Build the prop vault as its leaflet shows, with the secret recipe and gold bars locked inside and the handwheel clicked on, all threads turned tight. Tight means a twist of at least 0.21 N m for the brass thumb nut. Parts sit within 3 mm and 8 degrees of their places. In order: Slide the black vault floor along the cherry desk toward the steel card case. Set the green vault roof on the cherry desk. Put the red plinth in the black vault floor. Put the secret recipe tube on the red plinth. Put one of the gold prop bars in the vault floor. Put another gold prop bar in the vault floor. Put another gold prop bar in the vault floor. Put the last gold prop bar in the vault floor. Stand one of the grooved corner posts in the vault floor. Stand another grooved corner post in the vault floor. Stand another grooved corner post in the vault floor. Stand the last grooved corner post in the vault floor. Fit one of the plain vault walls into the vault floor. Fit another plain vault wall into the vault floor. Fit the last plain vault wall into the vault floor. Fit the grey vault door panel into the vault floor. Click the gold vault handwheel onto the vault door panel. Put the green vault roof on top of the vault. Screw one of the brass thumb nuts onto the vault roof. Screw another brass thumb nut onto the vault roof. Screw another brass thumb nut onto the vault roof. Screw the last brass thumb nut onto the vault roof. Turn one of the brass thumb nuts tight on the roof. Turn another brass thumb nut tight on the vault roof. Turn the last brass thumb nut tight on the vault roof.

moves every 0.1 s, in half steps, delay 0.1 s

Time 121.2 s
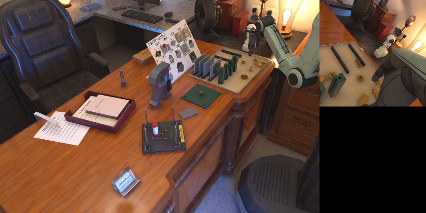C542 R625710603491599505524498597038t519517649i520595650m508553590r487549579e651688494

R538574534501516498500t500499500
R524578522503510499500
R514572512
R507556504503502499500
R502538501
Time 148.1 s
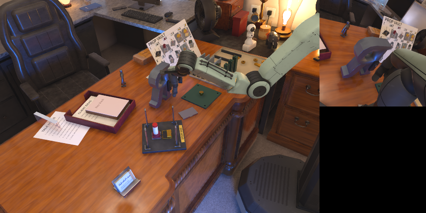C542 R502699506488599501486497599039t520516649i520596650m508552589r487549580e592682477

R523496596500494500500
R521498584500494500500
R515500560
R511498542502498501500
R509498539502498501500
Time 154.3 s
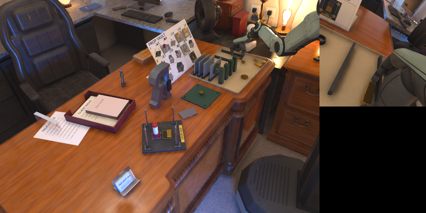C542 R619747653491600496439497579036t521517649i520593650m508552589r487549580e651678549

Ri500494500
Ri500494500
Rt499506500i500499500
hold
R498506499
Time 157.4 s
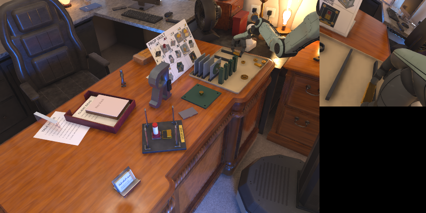C542 R619738653491600497439497579028t519522649i520586650m508553576r486550568e651679548

R493396492
R486398483
R476410469497502501500
R466424454497506501500
R456446438498506499500
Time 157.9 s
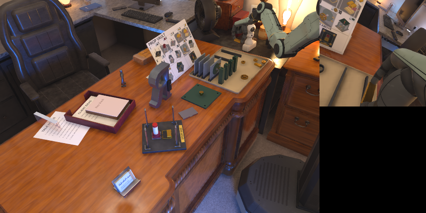C542 R616711649490599497440496580029t520522649i519586650m508554575r486551568e650680547

R445462425497506501500
R440480418497508501500
R437492414498508499500
R436498413498508499500
R437500411497508501500
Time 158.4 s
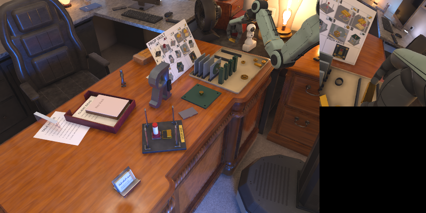C542 R602702629490599498446496584029t520522649i519586650m508554575r486551568e644689534

R438502412497508501500
R438502412497506501500
R437502414499506502500
R436500413500508500500
R437500414498508499500
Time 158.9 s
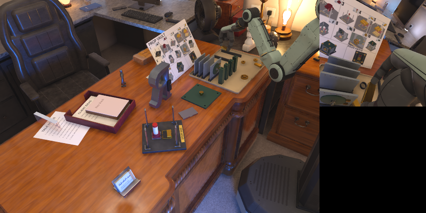C542 R584703605489599498453496588029t520522649i519586650m508554575r486551568e638696518

R437500414497508501500
R437500414497508501500
R438500412497508501500
R439500415500508500500
R439502415500506500500
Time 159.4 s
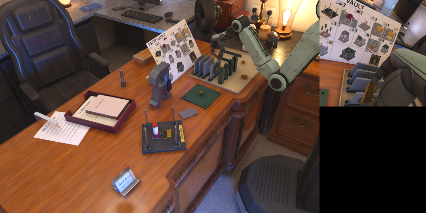C542 R568703584489599498459497591029t520522649i519586650m508554575r486551568e634699505

R437500411497506501500
R437500414497508501500
R437500414499508502500
R439500415499508502500
R438500412498508499500
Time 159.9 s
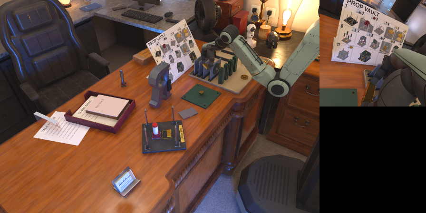C542 R549703558488599500468497595029t520522649i519586650m508554575r486551568e629700496

R437500414498506499500
R439500415497506501500
R437500414499508502500
R438500412500508500500
R438498412498508499500
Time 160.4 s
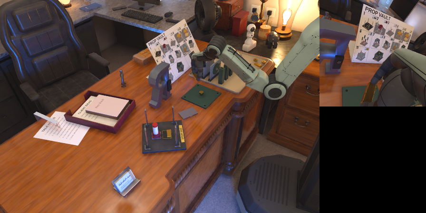C542 R532703535488599500475497597029t520522649i519586650m508554575r486551568e619697490

R439498415497508501500
R439500415497508501500
R439500415499506502500
R439500415499506502500
R439500415499508502500
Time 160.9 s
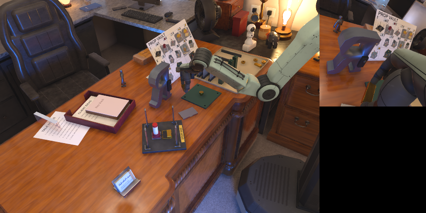C542 R514703511488599501483497598029t520522649i519586650m508554575r486551568e605691481

R439500415498508499500
R437502414498508499500
R439508415499508502500
R444522422499506502500
R451538430499506502500
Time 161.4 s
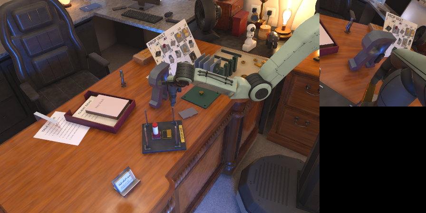C542 R497704488488599502491497600029t520522649i519586650m508554575r486551568e590680470

R460560444499506502500
R470578459
R482592474
R491598488
R499594497
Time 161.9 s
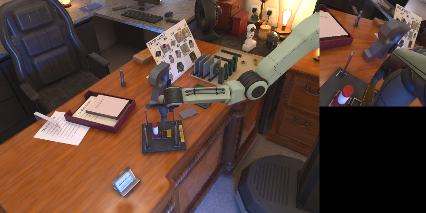C542 R487720474488599503495497600029t520522649i519586650m508554575r486551568e583672463

R502580501
R501558503
R501538503499502502500
R501518503
hold
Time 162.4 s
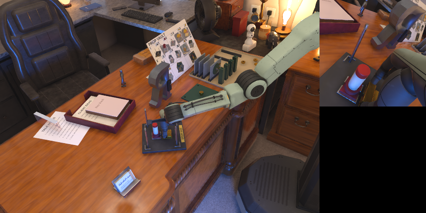C542 R486741473488599502496497600029t520522649i519586650m508554575r486551568e581670462

hold
hold
R504502502492500502500
R506504501485500503500
R506504501487500502500
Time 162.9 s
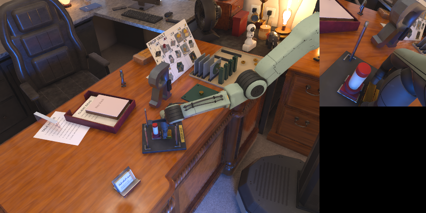C542 R487742473486599500496500600029t520522649i519586650m508554575r486551568e582672463

R504504502493500501500
R501504503
R499504502
R500502504503500499500
hold
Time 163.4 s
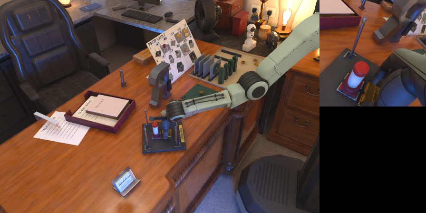C542 R487743473486599494496506600029t520522649i519586650m508554575r486551568e584674465

R501500503506500501500
R502502501509500500500
R502504501509502500500
R500504500506502501500
hold
